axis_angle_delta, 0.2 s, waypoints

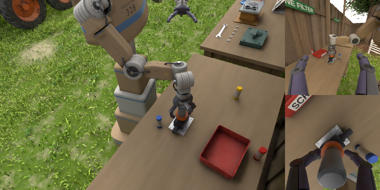R 431 -329 934, 0 0 -100, -83 -56 0, 65, tips 0 -41 146, 0 40 147. L 317 104 1194, 24 -97 -7, -97 -24 6, 126, tips 0 75 146, 0 -74 147. Base. Camera 529 -886 1711, -32 59 -74, 93 36 -11

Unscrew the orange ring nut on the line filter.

right position: -0.1 0.0 0.0; rotation: 0.00 0.00 -1.00 30.5; gripper: 6.5; thumb: 0.0 0.0 0.0; index: 0.0 0.0 0.0
left position: 0.0 0.0 0.0; rotation: 0.53 -0.85 -0.03 0.1
base: 0.0 0.0 0.0
